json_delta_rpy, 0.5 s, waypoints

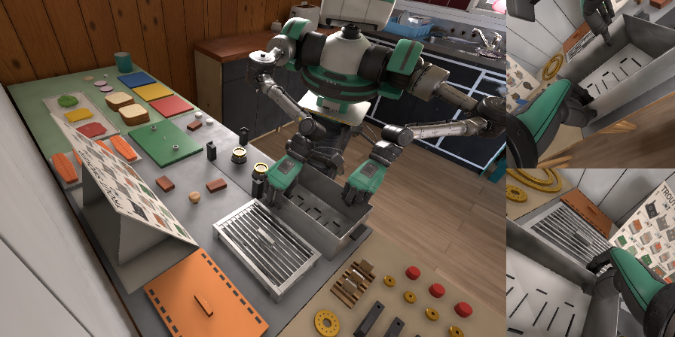R 631 63 73, -1 0 -100, 96 -27 -1, 16, tips 15 28 125, 24 59 126, 6 61 125, -10 40 66, -21 39 59. L 502 229 73, -1 1 -100, -96 28 1, 0, tips 15 -40 123, 22 -52 125, 6 -52 125, -10 -40 61, -21 -40 56. Base. Camera 1134 233 638, -67 -36 -65, -52 85 7

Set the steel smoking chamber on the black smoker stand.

{"right": {"position": {"x": 0.2, "y": -0.2, "z": -0.7}, "rotation": {"roll": 0.2, "pitch": 0.0, "yaw": 0.8}, "grip": 0.00, "thumb": {"thumb_x": 0.1, "thumb_y": 10.7, "thumb_z": 0.0}, "index": {"index_x": 0.0, "index_y": -8.8, "index_z": 0.1}, "middle": {"middle_x": 0.0, "middle_y": -9.7, "middle_z": 0.1}, "ring": {"ring_x": -0.1, "ring_y": 0.3, "ring_z": 0.4}, "little": {"little_x": 0.2, "little_y": 0.0, "little_z": 0.0}}, "left": {"position": {"x": 0.8, "y": -0.5, "z": 0.6}, "thumb": {"thumb_x": 5.2, "thumb_y": -34.1, "thumb_z": -19.3}, "index": {"index_x": -2.7, "index_y": 16.1, "index_z": -7.6}, "middle": {"middle_x": -1.3, "middle_y": 17.1, "middle_z": -9.9}, "ring": {"ring_x": -0.4, "ring_y": -0.8, "ring_z": -4.4}, "little": {"little_x": -0.5, "little_y": -1.1, "little_z": -3.3}}, "base": {"forward": 0.1, "left": -0.2, "turn_left": 0.0}}
